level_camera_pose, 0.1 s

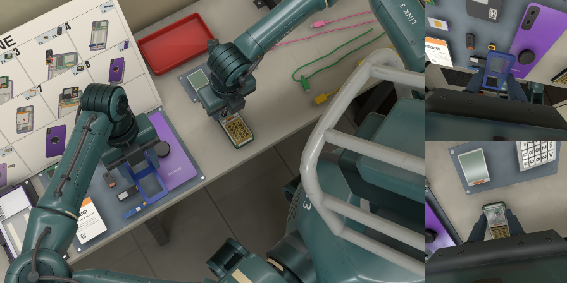R 29 1037 434, 0 100 1, 85 0 52, 42. L -139 989 283, 19 94 -29, 85 -1 53, 49. Base. Camera 1059, 0 94 33, 100 0 0
R507759358500600501585500552042 L465747321519594471585499553049 B500500500

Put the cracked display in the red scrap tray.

R507760358500600501585500552031 L465747321519594471585499552040
